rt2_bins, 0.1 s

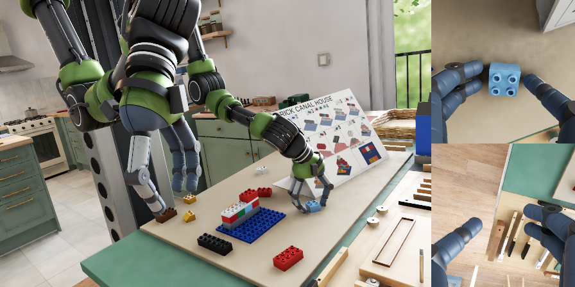R 601 -320 316, 0 0 -100, -33 94 0, 45, tips 0 -32 145, 12 30 146, -12 31 146. L 502 201 30, 0 0 -100, 60 80 0, 45, tips 0 32 146, 12 -30 146, -12 -31 147. Base. Camera 921 -531 467, -70 67 -25, 71 68 -17

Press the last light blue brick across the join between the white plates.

0 128 128 128 128 128 128 163 128 128 128 128 128 128 128 128 128 128 128 128 128 128 128 174 128 125 129 128 131 128 128 132 128 128 128 128
